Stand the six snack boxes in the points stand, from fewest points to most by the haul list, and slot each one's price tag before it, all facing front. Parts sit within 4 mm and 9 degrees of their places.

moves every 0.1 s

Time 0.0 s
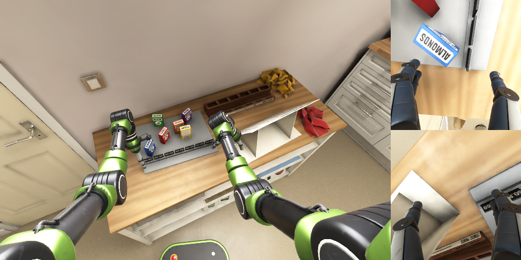C555 R542716375499600508401498513126t500425646i512574647m488574647e544647289 L431716368506599511530509405126t500575645i512426647m488426647e435638295 E495555

R500499499 L500499499
R500499498 L501499500501498500500
R500499496 L502498501502496500500
R499499493 L505497504504491499500
R498498490501499501500 L508495507505485498500
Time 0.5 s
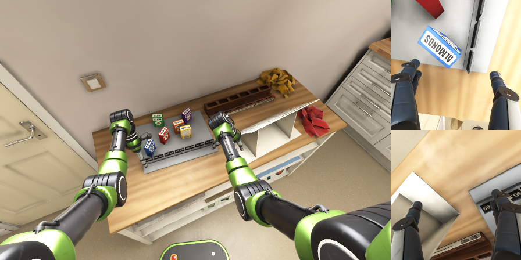C555 R542716374499600508401498513126t500425646i512574647m488574647e544647288 L432716369506599514537511408126t500575645i512426647m488426647e435639294 E495555

R498498486 L511492511506478497500
R498498482502499501500 L514487514506472496500
R498498477502498501500 L517483517506468494500
R499498472503498502500 L518480518505466493500
R500497468504497502500 L518478520503465492500
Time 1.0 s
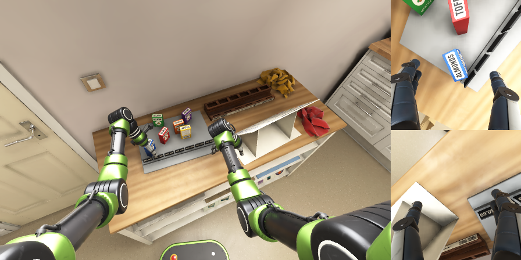C555 R541715366497599511401495510126t500425646i512574647m488574647e546651279 L439710377504597524574514434126t500575645i512426647m488426647e436642290 E495555

R502497465504497503500 L518478521502465491500
R504497464505496503500 L517477523500465490500
R506497463505496503500 L516477525499465490500
R507497463506496503500 L515477526498465488500
R508497463506495504500 L515478527497466487500
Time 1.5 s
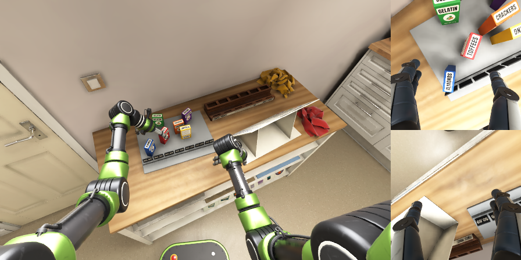C555 R542714350491598519401491504126t500425646i512574647m488574647e550656259 L446700388505597525598500481126t500575645i512426647m488426647e436641291 E495555

R509497463506495504500 L514479527496467486500
R510497463505495504500 L515480528495468485500
R511497463505496503500 L515482528495468484500
R512497464505496503500 L515483528495468483500
R512498465505496503500 L515485527495469483500
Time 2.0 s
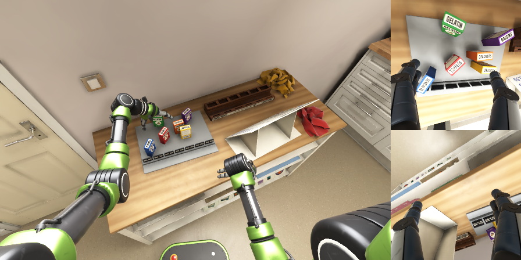C555 R547713335485595526401485496126t500425646i512574647m488574647e555656237 L453693400516596521593478531126t500575645i512426647m488426647e436637297 E495555

R511498468504497503500 L515486527495469483500
R510498471504497502500 L516488527495469483500
R509498475503498502500 L516488528495469482500
R507498480 L515490525495472483500
R506498484502499501500 L512491522496476485500
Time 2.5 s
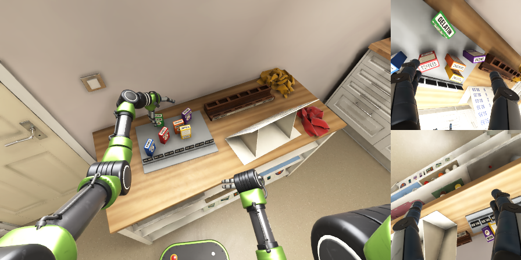C555 R550712324481594529402482491126t500425646i512574647m488574647e557653222 L460688413531592523561462569126t500575645i512426647m488426647e438633301 E495555

R505499488 L509493516497482489500
R504499490 L506494511498487492500
L504496505
L502497502500496498500
hold
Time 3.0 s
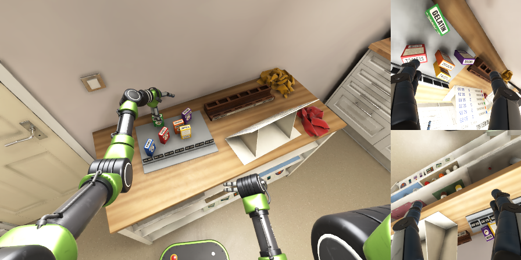C555 R552712321480593530402482491126t500425646i512574647m488574647e557651217 L462686417536590526546459579126t500575645i512426647m488426647e439632303 E495555

hold
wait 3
R500499498 L500499497
L500498497
hold
hold
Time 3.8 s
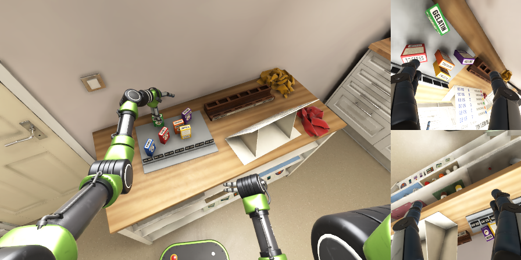C555 R552712321480593530402482491126t500425646i512574647m488574647e557651217 L462686417536590526546459579126t500575645i512426647m488426647e439632302 E495555

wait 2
L498500498
L497499497 B501499499
L495499496 B501497498
L493499496 B502496498
R501500499 L491499495 B502496497
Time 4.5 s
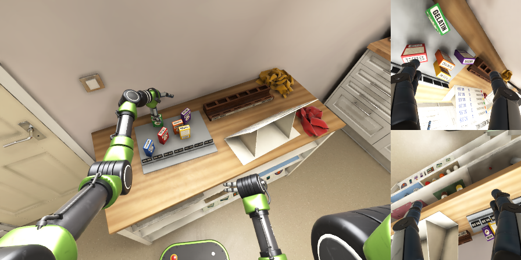C555 R552712321480593530402482491126t500425646i512574647m488574647e558651217 L461686416536590526546459579126t500575645i512426647m488426647e439633302 E495555

L489499495500499500500 B502495496
L487499494 B503494496
L485499492500498500500 B503493495
L483499491 B504492495
L481499490 B504491494
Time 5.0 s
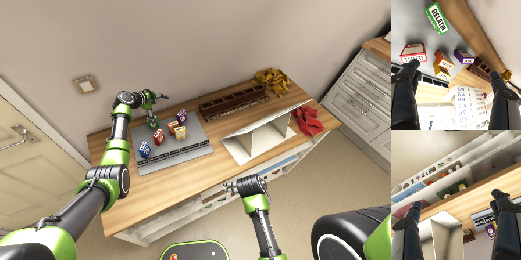C555 R552712321480593530402482491126t500425646i512574647m488574647e558651217 L455686414535590527544459580126t500575645i512426647m488426647e437635299 E495555

L479499490500499500500 B504490494
L478499490500498500500 B504489493
L477499488500498500500 B505489492
L475499487500498500500 B506489492
L473499487500498500500 B506488492
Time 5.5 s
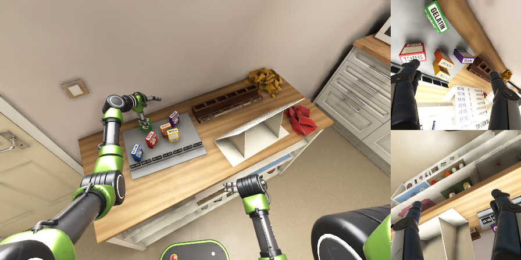C555 R552712321480593530402482491126t500425646i512574647m488574647e557651217 L444685409535590528542459581126t500575645i512426647m488426647e433638295 E495555

L471500486500498500500 B506487491
L471499485500498500500 B506486490
L470499484500498500500 B506486490
L470499483500497500500 B506486491
L469499483 B507485490
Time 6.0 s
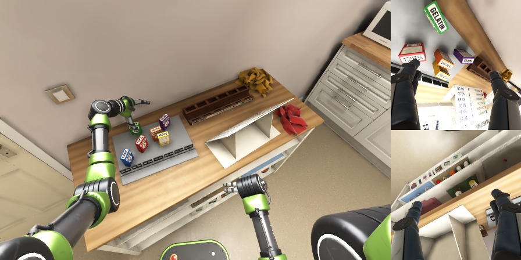C555 R552712321480593530402482491126t500425646i512574647m488574647e557651217 L431686403534590529540459582126t500575645i512426647m488426647e429641289 E495555

L467499483500497500500 B507484490
L467500482 B507484490
L467500482500497500500 B507485489
L467499481 B507485489
L466499480500497500500 B507484489
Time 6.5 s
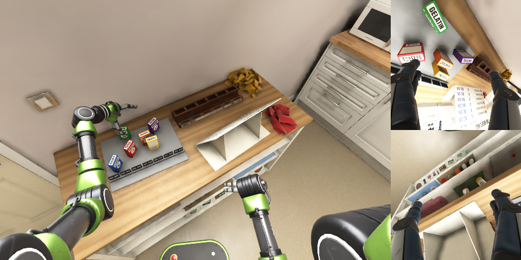C555 R552712321480593530402482491126t500425646i512574647m488574647e557651217 L417686396533589530536458583126t500575645i512426647m488426647e424643284 E495555

L466499479 B507484489
L467499479500497501500 B507484489
L468499480 B507484490
L468499480500497500500 B507484490
L469499480 B507485489
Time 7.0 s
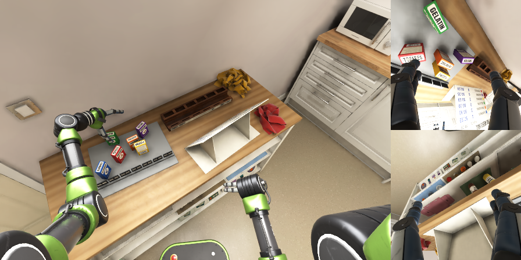C555 R552712321480593530402482491126t500425646i512574647m488574647e557651217 L402686388531590532533458585126t500575645i512426647m488426647e421645279 E495555

L469499480500497500500 B507485489
L469499480 B507485490
L470499480499497500500 B506485491
L472499480 B506486490
L473499480500498500500 B506487490
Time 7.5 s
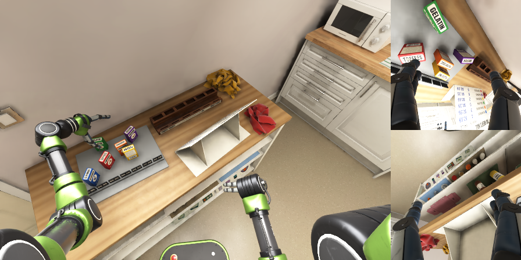C555 R552712321480593530402482491126t500425646i512574647m488574647e558651217 L388686379530590532529459586126t500575645i512426647m488426647e417645276 E495555

L474499481500498500500 B506487491
L474500482500498500500 B506487492
L476499483500498500500 B506488492
L478499484500498501500 B505489492
L480499484500498501500 B504490493
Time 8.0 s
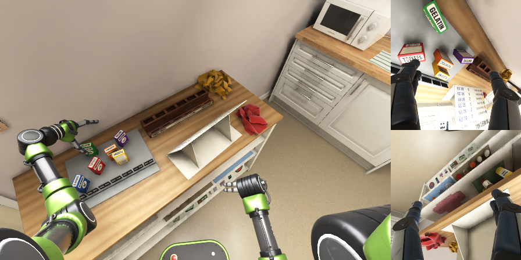C555 R552712321480593530402482491126t500425646i512574647m488574647e558651217 L377686372529589534527459587126t500575645i512426647m488426647e413645273 E495555

L481499484 B504490494
L482499485500498500500 B504491494
L484499487 B504492494
L486499489 B504493495
L488499490500499500500 B503493496
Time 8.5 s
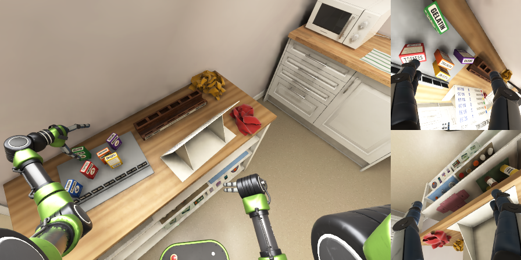C555 R552712321480593530402482491126t500425646i512574647m488574647e557651218 L369686367528590534525459588126t500575645i512426647m488426647e410645272 E495555

L490499491 B502494496
L492499492500499500500 B502496497
L494498493 B502497498
L494499495 B501497498
L496500496
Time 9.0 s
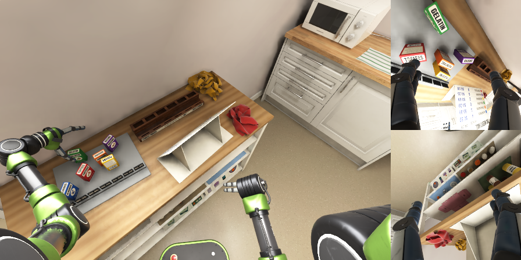C555 R552712321480593530402482491126t500425646i512574647m488574647e558651217 L365686364528590535524459588126t500575645i512426647m488426647e409645271 E495555

L498499497
L498499496500499500500 B501500500
L497499495 B501499499
L496499495 B502498498
L496499494 B502497498
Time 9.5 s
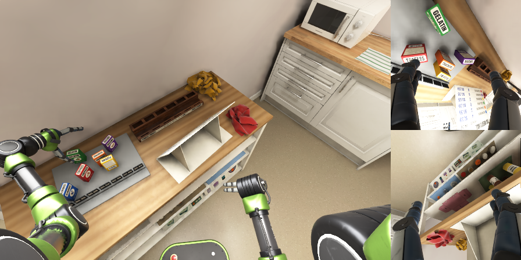C555 R552712321481593530402483491126t500425646i512574647m488574647e558651218 L364686363528590535523459588126t500575645i512426647m488426647e409645270 E495555

L495499493 B503496498
L494499491500499500500 B503496497
L492498489 B504495496
L490499487 B505494495
L488499485500499500500 B506493495
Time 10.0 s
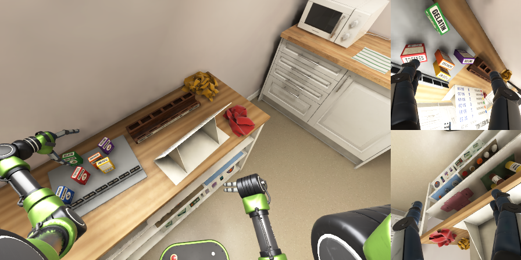C555 R552712321480593530402483491126t500425646i512574647m488574647e558651218 L360686359528589535522459588126t500575645i512426647m488426647e408645269 E495555

L487499485500498501500 B506493494
L485499483 B507492494
L485499481500498500500 B507492493
L483499480 B507491493
L482498478500498500500 B508490492
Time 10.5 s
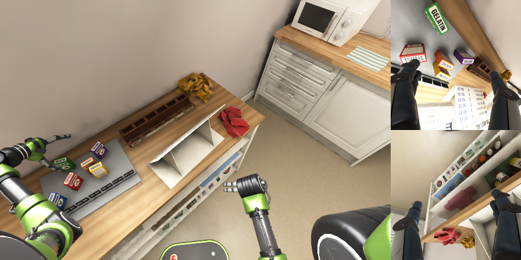C555 R552712321480593530402482491126t500425646i512574647m488574647e558651217 L353686352527590536520459589126t500575645i512426647m488426647e405645266 E495555

L481498477 B509489492
L481499476500498500500 B509489491
L480499475500498500500 B509489491
L479499474500497500500 B510488491
L478498472 B510488491
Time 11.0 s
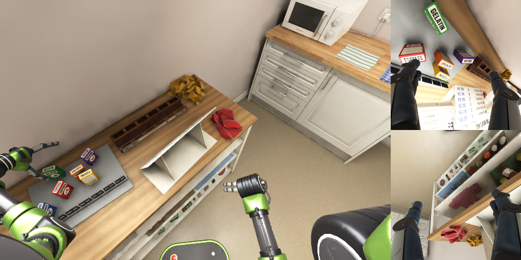C555 R552712321480593530402482491126t500425646i512574647m488574647e558651218 L344686342526589537517458589126t500575645i512426647m488426647e402644263 E495555

L478499472499498501500 B510488490
L478499471499498501500 B510487490
L478499470500497500500 B511487490
L478499469500497500500 B511487489
L477498469500497500500 B511487489
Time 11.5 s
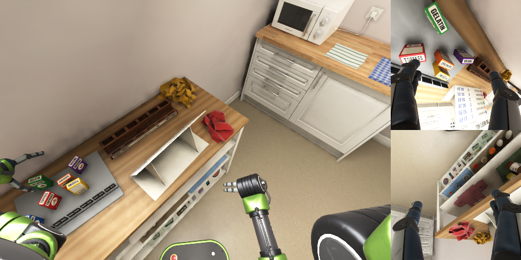C555 R552712321480593530402482491126t500425646i512574647m488574647e558651218 L333686329524590538514459590126t500575645i512426647m488426647e397643259 E495555

L477499469 B511486489
L477498468500497500500 B511486490
L478499468 B511486490
L478498468500497500500 B511487489
L478498468 B511487489
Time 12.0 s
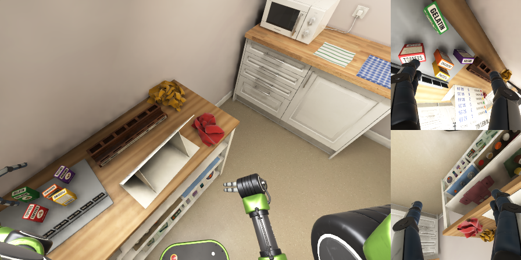C555 R552712322480593530402482491126t500425646i512574647m488574647e558651218 L323686316523589539510458590126t500575645i512426647m488426647e391640255 E495555

L479499468500497500500 B511487490
L479499468 B511487490
L481499469499497501500 B510487490
L481499470 B510487490
L482499470500497501500 B510488490
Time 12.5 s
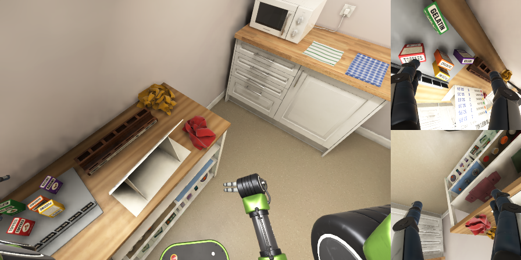C555 R552712321480593530402482491126t500425646i512574647m488574647e558651218 L313686303521590539507459591126t500575645i512426647m488426647e386636250 E495555

L483499470 B509489491
L483499472500498500500 B509489491
L483499472500498500500 B509489492
L485498474500498500500 B509490492
L487498475500498500500 B508490492
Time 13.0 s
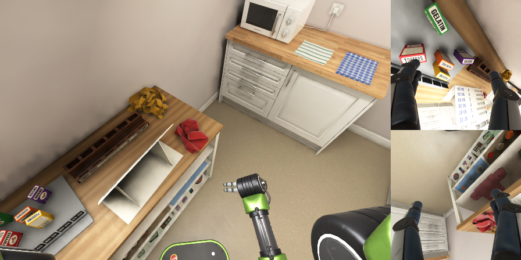C555 R552712322480593530402482491126t500425646i512574647m488574647e558651218 L305686291520589540504458591126t500575645i512426647m488426647e379631245 E495555

L487498477499498500500 B507491493
L488499478499498500500 B507492494
L489498479 B506492494
L490500481500499500500 B506492494
L492499483500499500500 B505494495
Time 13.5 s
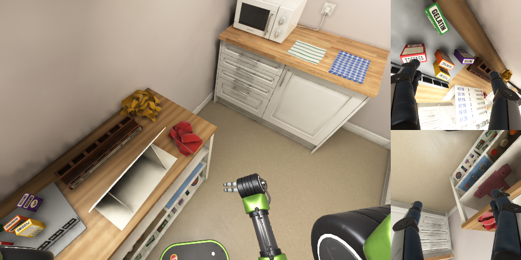C555 R552712322480593530402482491126t500425646i512574647m488574647e558651218 L300686282519590540502459591126t500575645i512426647m488426647e374626241 E495555

L493499485 B505495495
L494498486500499500500 B504495496
L495499488500499501500 B503496497
L496498490 B502497498
L497499492500499500500 B502497498
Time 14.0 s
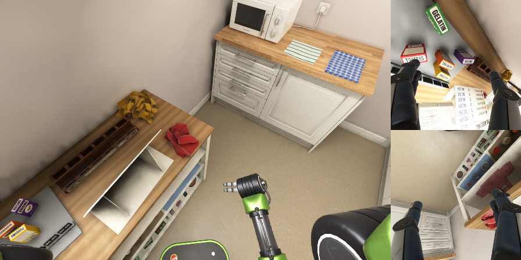C555 R552712321480593530402482491126t500425646i512574647m488574647e558651218 L296686276518590541501459591126t500575645i512426647m488426647e370622239 E495555

hold
L500499497
hold
hold
hold
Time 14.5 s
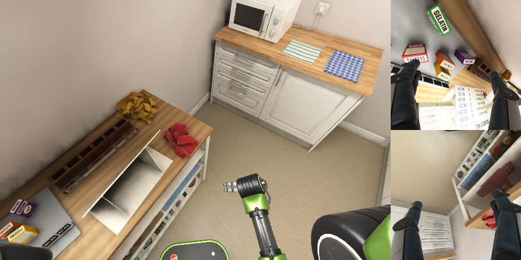C555 R552712322480593530402482491126t500425646i512574647m488574647e558651218 L296686275518590541500459591126t500575645i512426647m488426647e369620238 E495555

hold
hold
E503500
E521498
E551496
E584494
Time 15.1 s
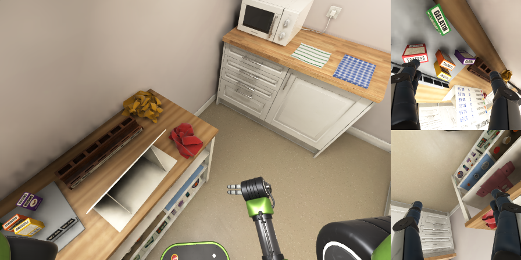C554 R559712317483593532402482498126t500425646i512574647m488574647e557651213 L300686290521590539507459591126t500575645i512426647m488426647e370621248 E499554

E607492
E612492
E599492
E568495
hold
